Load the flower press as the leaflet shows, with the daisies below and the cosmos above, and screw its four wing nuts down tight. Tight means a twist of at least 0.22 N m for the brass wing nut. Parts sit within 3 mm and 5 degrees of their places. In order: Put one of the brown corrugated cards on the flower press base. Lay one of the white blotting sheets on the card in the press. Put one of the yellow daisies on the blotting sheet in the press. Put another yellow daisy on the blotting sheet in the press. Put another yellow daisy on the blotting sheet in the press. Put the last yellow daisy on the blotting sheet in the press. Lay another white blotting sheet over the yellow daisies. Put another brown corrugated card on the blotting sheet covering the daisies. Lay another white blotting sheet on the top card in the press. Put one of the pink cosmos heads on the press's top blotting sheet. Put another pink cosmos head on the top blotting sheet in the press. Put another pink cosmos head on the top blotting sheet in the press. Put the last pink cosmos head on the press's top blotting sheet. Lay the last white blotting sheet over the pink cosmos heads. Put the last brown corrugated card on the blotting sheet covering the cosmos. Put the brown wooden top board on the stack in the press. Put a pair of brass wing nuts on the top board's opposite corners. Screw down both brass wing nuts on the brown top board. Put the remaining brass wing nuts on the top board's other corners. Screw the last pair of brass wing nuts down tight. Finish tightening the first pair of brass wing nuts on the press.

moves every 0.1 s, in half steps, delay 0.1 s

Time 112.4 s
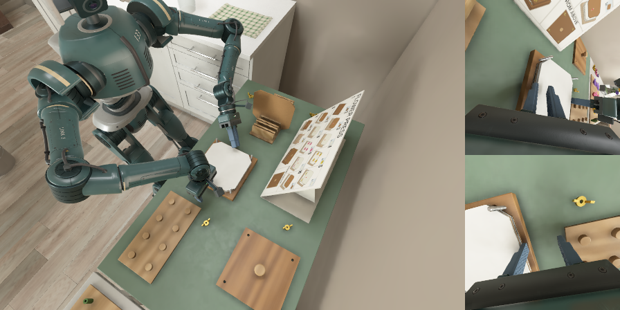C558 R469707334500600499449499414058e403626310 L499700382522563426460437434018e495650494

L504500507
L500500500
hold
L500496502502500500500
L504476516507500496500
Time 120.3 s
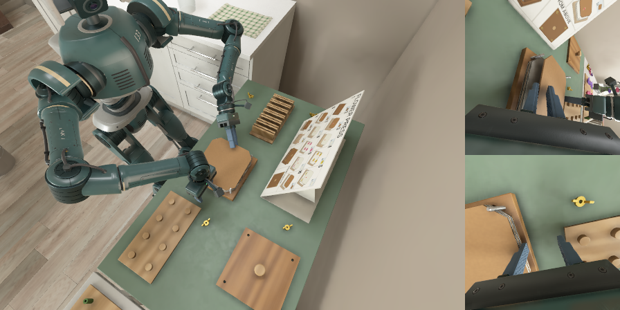C558 R469707334500600499449499414058e403626310 L497697378521561424460434436017e495651493

R500500502 L515502527
L511496520
hold
hold
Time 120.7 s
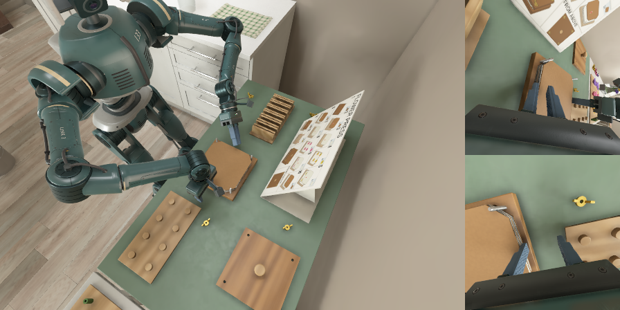C558 R469707334500600499449499414058e403626310 L500699383522563426459437434017e495649497

hold
R492482485500500502497 L505490511509502502500
R482460470500500502494 L510478522519504503500
R478438462 L514468531528506503500
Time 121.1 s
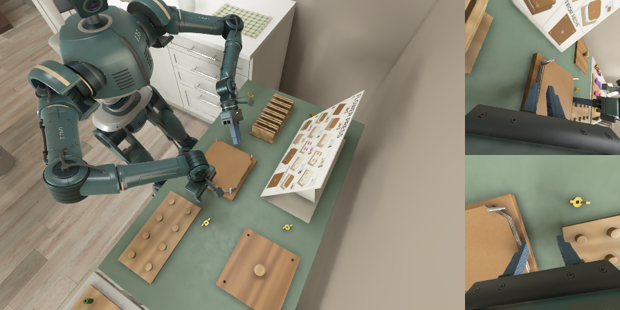C558 R468704332499600499449499414052e403625309 L500698385520567428459439432017e495647497

R476426463 L516464537533508506500
R482432470500500500500 L518462539533508506500
R486450479e478476495 L517462541533508506500
R493474487 L512464547533508506500
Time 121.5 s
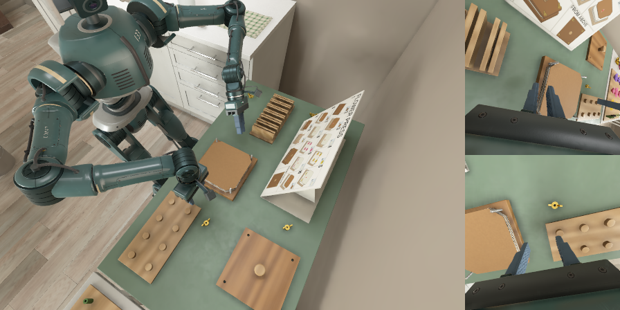C558 R464690325500600500449500414052e394620306 L504690393514582445457455422017e497633497

R497492497500500500497 L508468554533506508506
R500500500500500500497 L500474564535506508500
L494480574534508506510
L486486584533508506500e491470523
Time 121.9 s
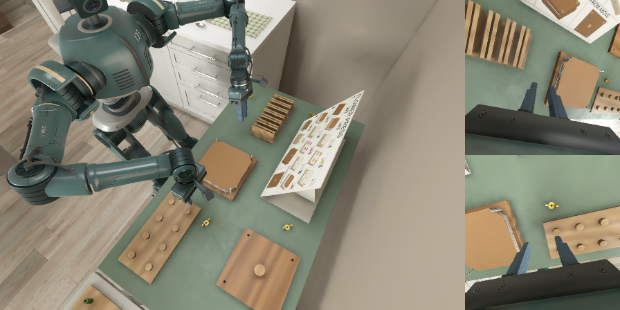C558 R463688324500600500449500414049e392618306 L505683405508594466454473415027e497625498

L481492594533508506507
L478496599533508506500
L477498597533506506504
L481498579528504505500
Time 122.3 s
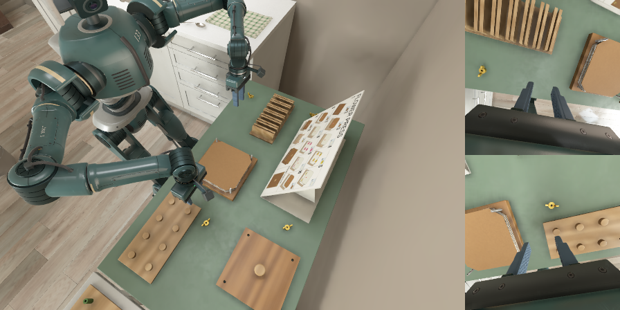C558 R463688324499600500449500414049e392618306 L501681425502599489450491414040e495620505

L486498559519504503500
L491500531511502501500
hold
L500502500
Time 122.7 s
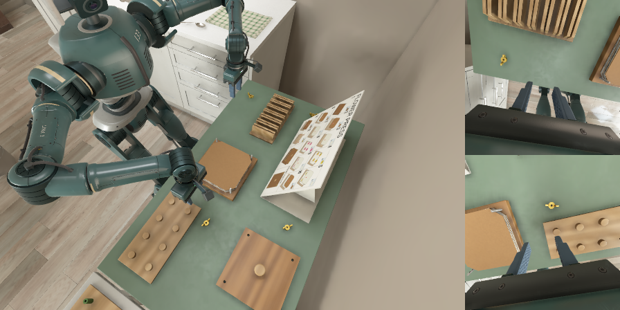C558 R463688324499600500449499414049e392618306 L498681436500600501448501414041e493619510

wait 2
L500500500
B503498499
B513493497
B526486495
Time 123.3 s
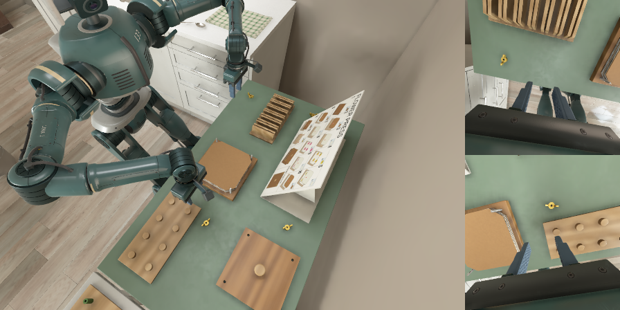C558 R463688323500600500449499414049e392618305 L499681436500600501448501414041e493619509

B538479492
R503504495 B547474490
B550473489
B549474490
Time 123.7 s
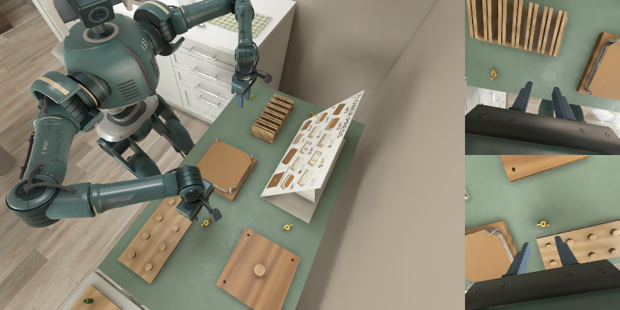C558 R470688307500600500447499415049e399618291 L508681419500600501446501416041e504619492

B542477491
B533482493
B520489496
hold
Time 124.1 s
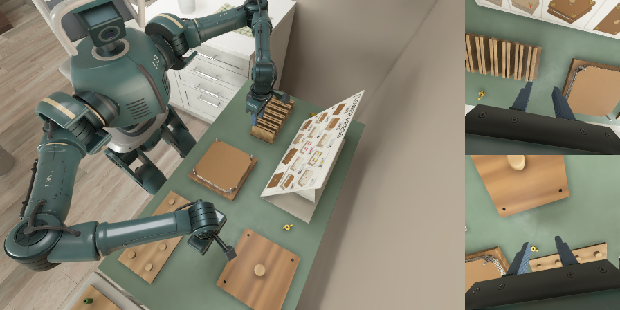C558 R479688287499600500445500417049e407618273 L520681397500600501444501417041e518619471

hold
hold
hold
hold
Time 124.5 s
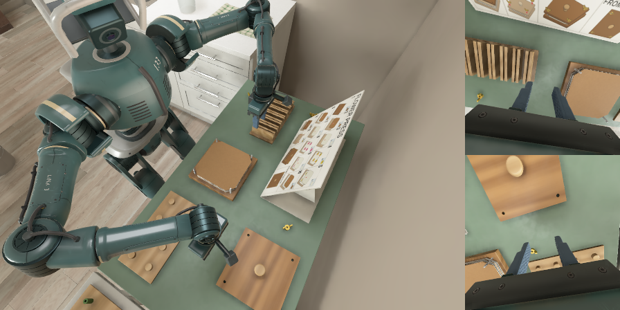C558 R479688286500600500445499417049e407618272 L520681396500600501444501417041e519619470

hold
hold
R526500489
R554500476
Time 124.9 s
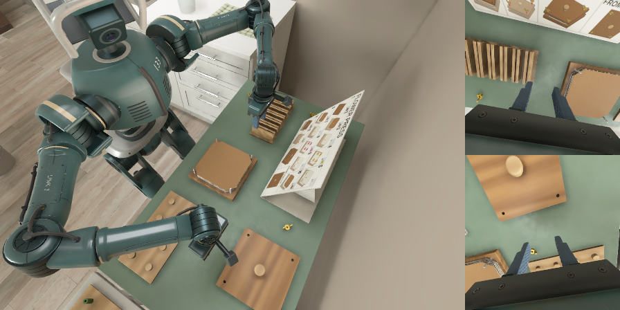C558 R479688286499600500445499417049e407618272 L520681396500600501444501417041e519619470

R577500468500498500500
R585500462500496500500
R591500458500494500500
R591502460500494498500
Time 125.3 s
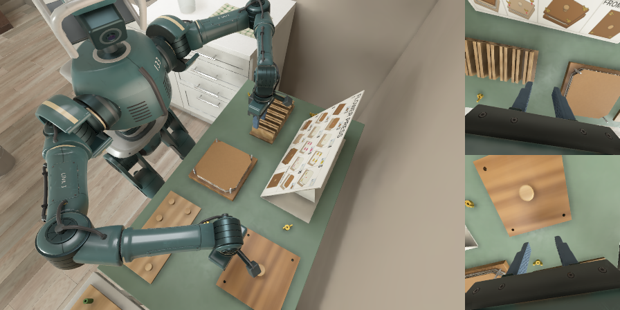C558 R494688279499600500446499416049e421620276 L520681396500600501444501417041e519619469

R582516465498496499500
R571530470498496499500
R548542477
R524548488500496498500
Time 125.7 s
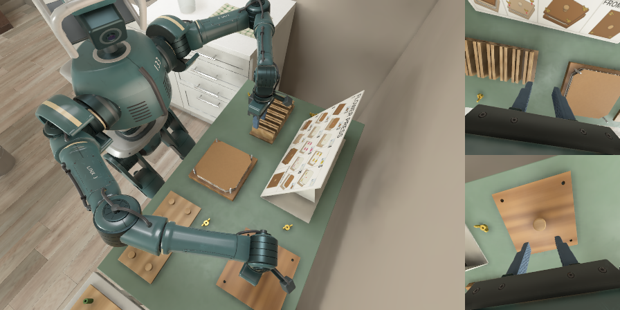C558 R511691271499600500449499414049e439626288 L520681396500600501444501417041e519619469

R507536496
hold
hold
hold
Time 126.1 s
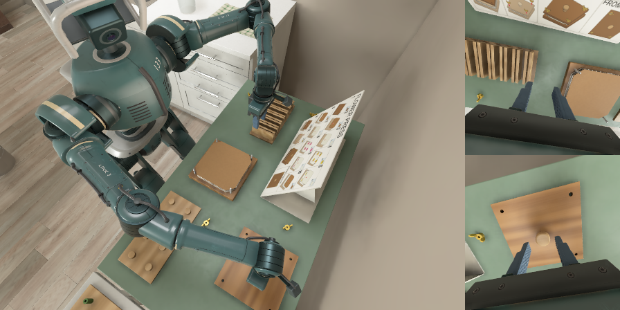C558 R514698269499600500450500413049e444631292 L520681396500600501444501417041e519619469

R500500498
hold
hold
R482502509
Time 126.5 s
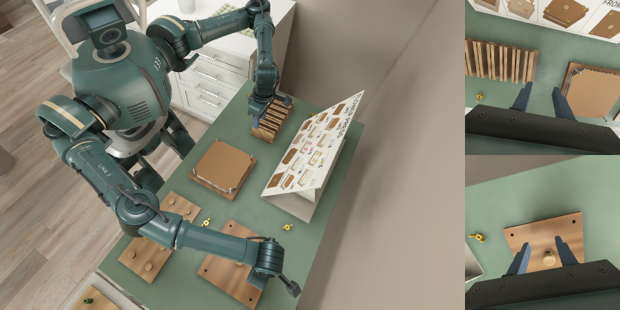C558 R514698269500600500450499413049e444631292 L520681396500600501444501417041e519619469

R462504520
R443508529e437474446 Le500498500
R438514532
R451522527
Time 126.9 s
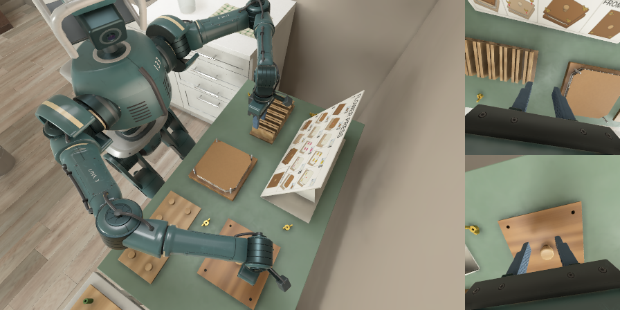C558 R507699273500600499450499413049e435628284 L520681396500600501444501417041e519619470

R469524516
R485518508
hold
hold
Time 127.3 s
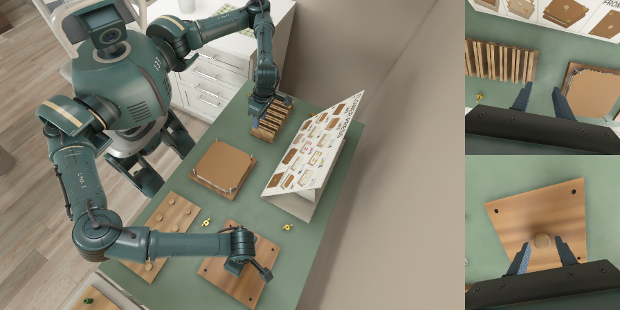C558 R499703277500600500450500413049e428627279 L520681396500600501444501417041e519619469

hold
R500514502
R500528502
R500532500
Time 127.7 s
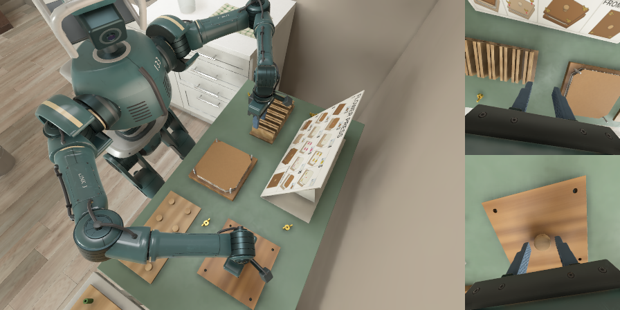C558 R499705277500600500450500413049e428628279 L520681396500600501444501417041e519619469

R500524500
R500514500
hold
hold
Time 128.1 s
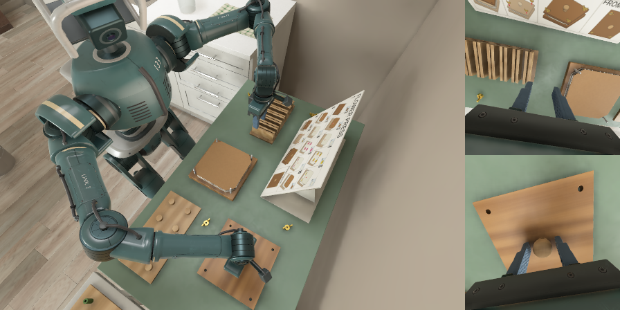C558 R499710277500600500450500413049e429631280 L520681396500600501444501417041e519619469

R500498500498500500473
hold
R500500500500500500500
hold
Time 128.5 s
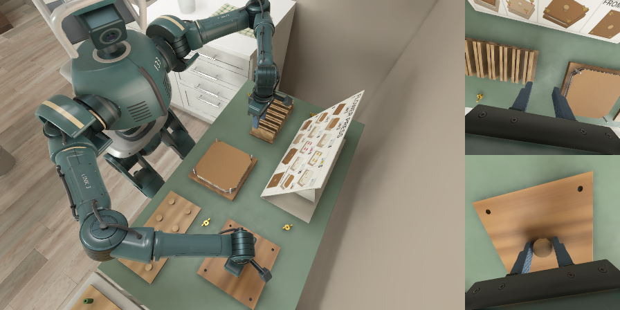C558 R500710277499600499451499413035e429630280 L520681396500600501444501417041e519619469

hold
hold
R500496500
R500470500
R500438502
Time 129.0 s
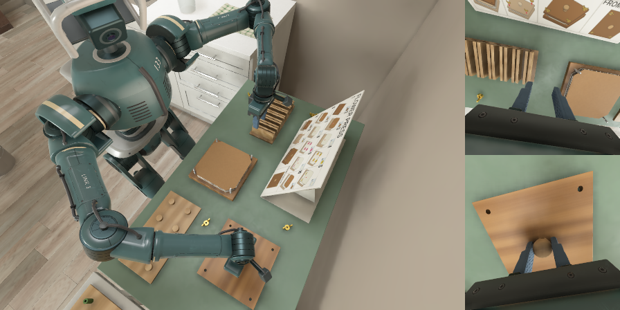C558 R499709277499600499451499413033e429630280 L520681396500600501444501417041e519619469

R498412509
R493406520502500500500
R486428549
R475462581
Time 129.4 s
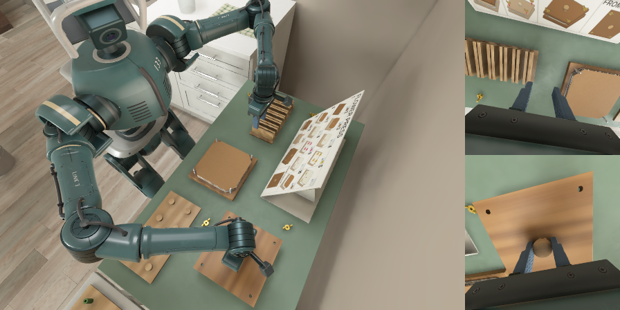C558 R499692280500600500450500413033e426623278 L520681396500600501444501417041e519619469

R471488598e494476500
R469496599
R470498601500502500500
R470500601
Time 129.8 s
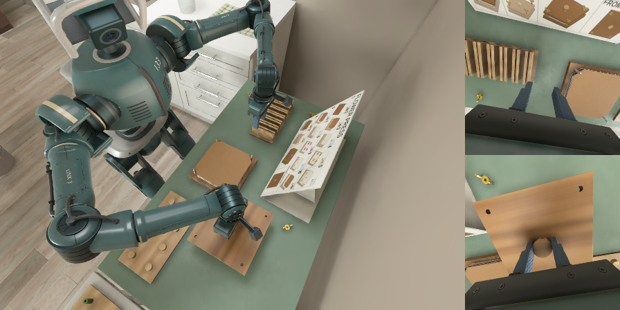C558 R493689301500600500450500413033e423617278 L520681396500600501444501417041e519619469

R470500601
R470500601
R470498601
R470498601500500502500
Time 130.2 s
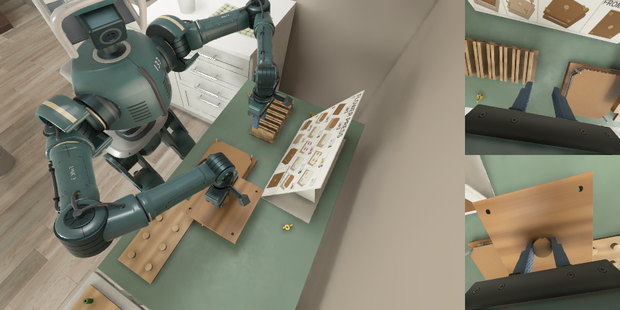C558 R487689323501600500449500414033e427616280 L520681396500600501444501417041e519619469

R469500599e541486533
R470500594
R475500579
R482498558500500500500
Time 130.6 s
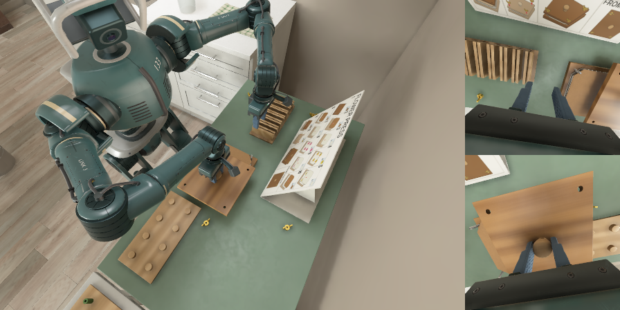C558 R481689344500600500449500414033e436613287 L520681396500600501444501417041e519619469

R491498531
hold
hold
hold
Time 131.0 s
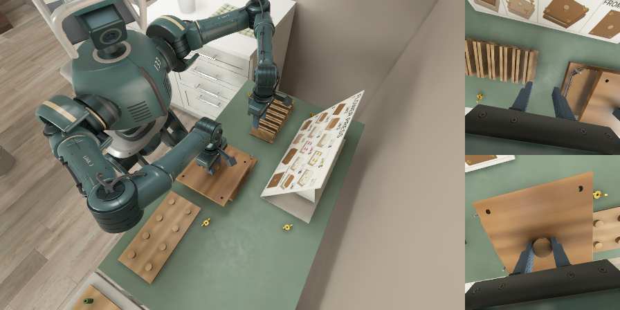C558 R479689350500600500449500414033e440613290 L520681396500600501444501417041e519619469

hold
R514502523
R526504547
R531504556
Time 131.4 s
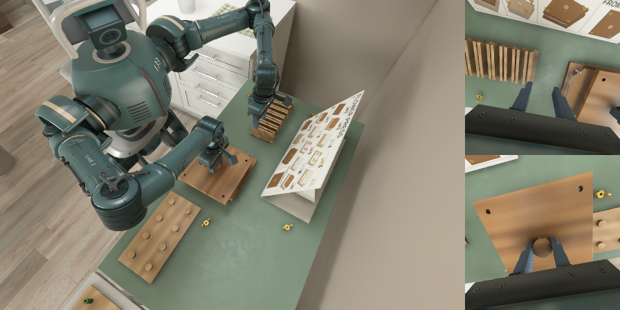C558 R481690353500600500449500414033e441613292 L520681396500600501444501417041e519619469

R529506550
R518510530
R507516511
R500518500
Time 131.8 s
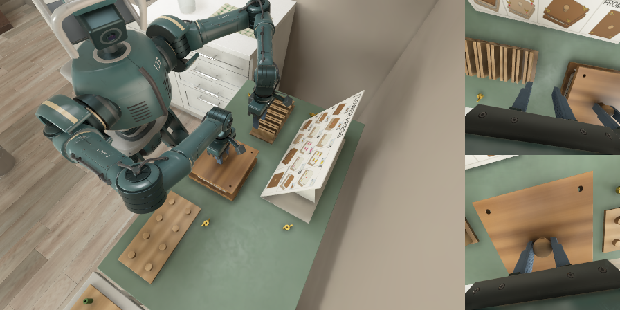C558 R486692362500600499449500414033e449615300 L520681396500600501444501417041e519619469

R500516498
hold
hold
hold
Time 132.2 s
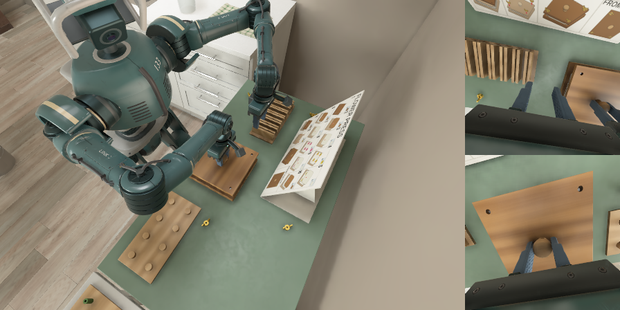C558 R486695362500600500449500414033e450617300 L520681396500600501444501417041e519619469

R500504500
R500512500500500502500
R500514500
R500514500500500500517
hold
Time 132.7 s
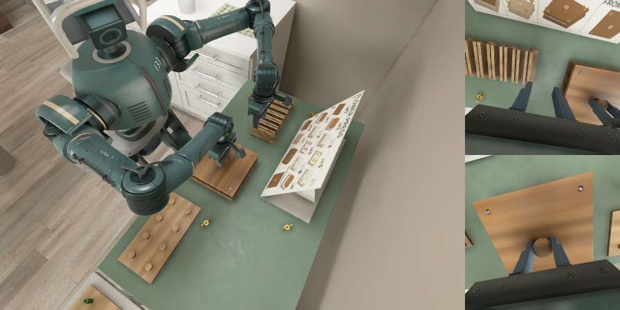C558 R486697362499600500449500414033e450619300 L520681396500600501444501417041e519619469

R498502500
hold
hold
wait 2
R500470500500500500494 L521500517
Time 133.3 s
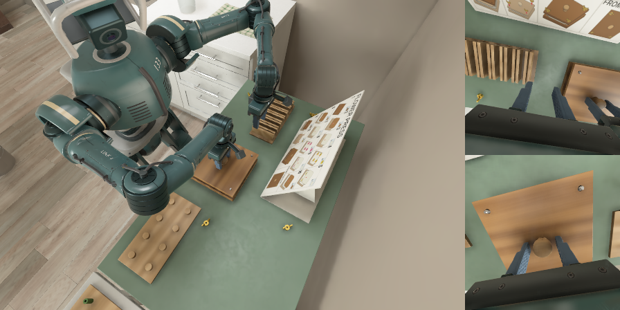C558 R486698362500600500449500414050e450619301 L520681396500600501444501417041e519619469

R499438494500506500490 L544500536500494500500
R492428469500538500500e469450475 L557500547500458500500
R484440438500574500500 L562500548500418500500
R476464415500592500500 L562498548500400500500
